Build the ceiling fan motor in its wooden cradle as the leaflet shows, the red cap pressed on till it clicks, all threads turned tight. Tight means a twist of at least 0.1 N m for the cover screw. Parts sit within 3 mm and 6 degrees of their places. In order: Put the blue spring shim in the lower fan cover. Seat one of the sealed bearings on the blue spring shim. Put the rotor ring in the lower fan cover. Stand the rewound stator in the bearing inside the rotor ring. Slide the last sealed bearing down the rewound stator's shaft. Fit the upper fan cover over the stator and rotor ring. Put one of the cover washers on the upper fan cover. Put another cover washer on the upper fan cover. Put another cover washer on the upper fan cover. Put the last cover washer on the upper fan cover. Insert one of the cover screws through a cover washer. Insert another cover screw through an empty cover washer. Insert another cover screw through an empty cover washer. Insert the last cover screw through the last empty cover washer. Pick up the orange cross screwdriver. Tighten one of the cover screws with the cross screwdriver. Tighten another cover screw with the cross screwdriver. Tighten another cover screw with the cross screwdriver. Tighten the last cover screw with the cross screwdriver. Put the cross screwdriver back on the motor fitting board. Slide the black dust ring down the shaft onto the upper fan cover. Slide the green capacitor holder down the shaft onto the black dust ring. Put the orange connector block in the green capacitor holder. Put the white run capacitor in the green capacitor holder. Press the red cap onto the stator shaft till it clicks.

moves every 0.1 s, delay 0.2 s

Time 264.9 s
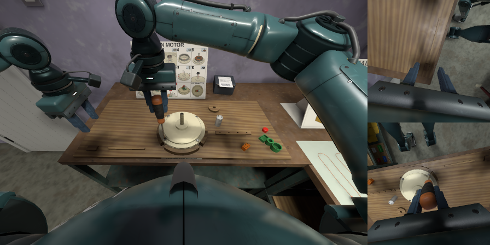C548 R480564321501600500400501507029e554519313 L424575317501600500500500400046e371518264 E500548

R499505500500560501500e502495499
R499505500500560501500e502493498
R498505500500560501500e501493498
R498505500500560501500e501493498
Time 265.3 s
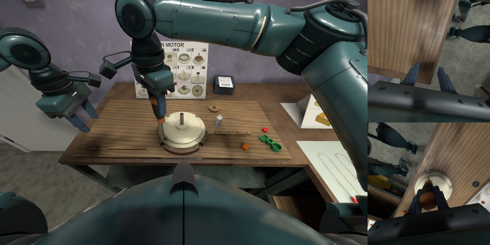C548 R481564321501600500442501581029e554516312 L424575317501600500500500400046e371518264 E500548

R498505501500560501500e502491497
R499505501500560501500e503491497
R499505501500560501500e503492497
R499505500500560501500e502490496
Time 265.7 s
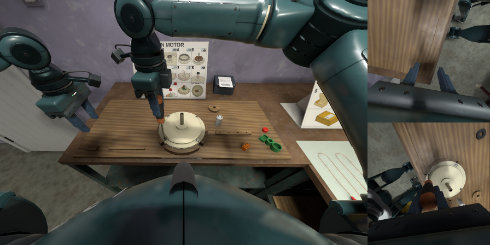C548 R481564321501600499526500597029e554511310 L424575317501600500500500400046e371518264 E500548

R499505501500560501500e501489495
R498505500500560501500e501489495
R498505500500560501500e500488495
R498505500501560501500e499487494
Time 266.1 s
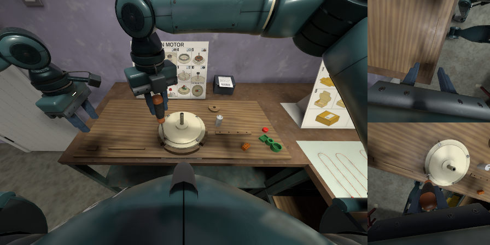C548 R481564321501600499591500542029e554506308 L424575317501600500500500400046e371518264 E500548

R499505500500559501500e499487493
R499505501500560501500e498487493
R498505500500560501500e496486492
R498505500500560500500e495486491
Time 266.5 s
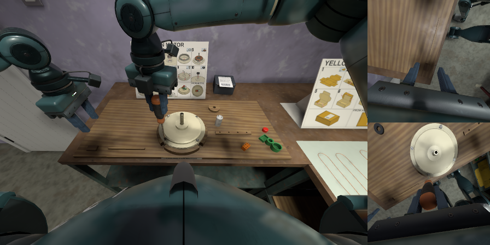C548 R481564321500600500590500456029e554500306 L424575317501600500500500400046e371518264 E500548

R498504500500556500500e495487491
R499498500500535501500e498490493
R499493500500509501500
R500492500500478501500
